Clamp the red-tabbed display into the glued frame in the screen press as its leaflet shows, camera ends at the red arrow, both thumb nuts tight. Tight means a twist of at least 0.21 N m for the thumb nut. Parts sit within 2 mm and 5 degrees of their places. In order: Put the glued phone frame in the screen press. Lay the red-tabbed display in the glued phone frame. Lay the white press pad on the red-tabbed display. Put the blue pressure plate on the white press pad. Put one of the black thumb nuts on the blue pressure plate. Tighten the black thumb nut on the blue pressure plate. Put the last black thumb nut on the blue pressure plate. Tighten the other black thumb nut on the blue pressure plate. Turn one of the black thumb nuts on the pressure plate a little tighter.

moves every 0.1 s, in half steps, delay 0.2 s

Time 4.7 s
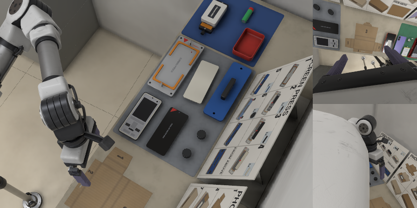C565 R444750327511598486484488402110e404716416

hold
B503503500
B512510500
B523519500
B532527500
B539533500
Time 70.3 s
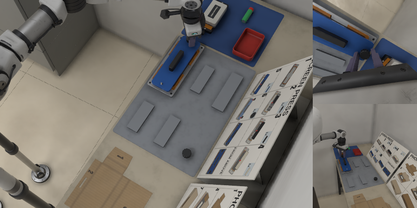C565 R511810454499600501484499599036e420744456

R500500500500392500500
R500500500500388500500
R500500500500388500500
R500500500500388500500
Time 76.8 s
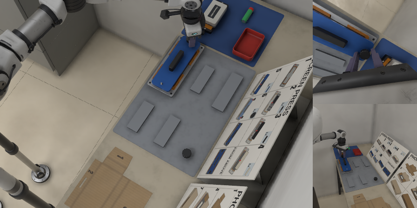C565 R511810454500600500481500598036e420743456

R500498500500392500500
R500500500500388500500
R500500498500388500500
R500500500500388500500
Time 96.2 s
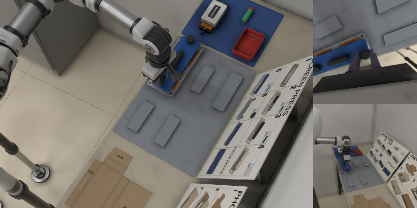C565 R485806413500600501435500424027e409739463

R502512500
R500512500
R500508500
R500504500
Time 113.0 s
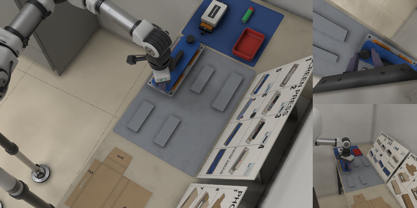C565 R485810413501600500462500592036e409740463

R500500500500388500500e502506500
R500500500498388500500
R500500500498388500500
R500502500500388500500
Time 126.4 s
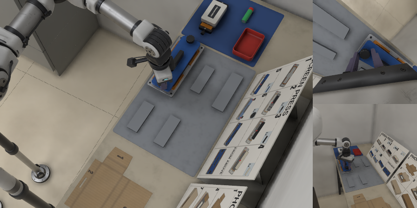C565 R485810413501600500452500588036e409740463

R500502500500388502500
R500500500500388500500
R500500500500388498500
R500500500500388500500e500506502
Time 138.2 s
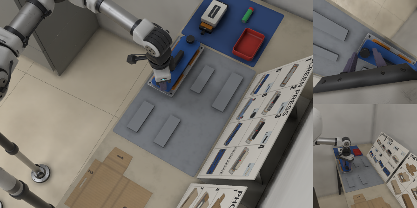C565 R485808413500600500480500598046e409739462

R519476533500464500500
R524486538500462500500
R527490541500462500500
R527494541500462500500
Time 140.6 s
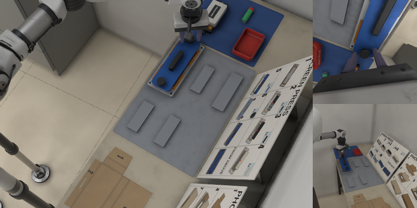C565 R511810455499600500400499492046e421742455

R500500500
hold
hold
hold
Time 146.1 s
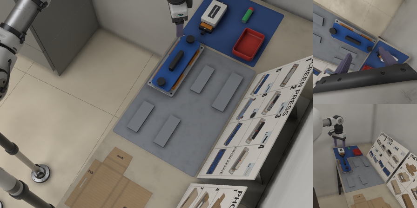C565 R499778449500600500485500599080e410725460

done
